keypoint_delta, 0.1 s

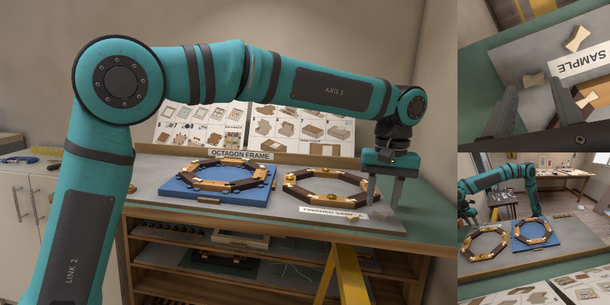R 359 284 612, 0 100 0, -93 -1 37, 39. Base. Camera 338, 0 26 96, 100 -1 0

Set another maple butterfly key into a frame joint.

R500500501500499498501499500 B500500500
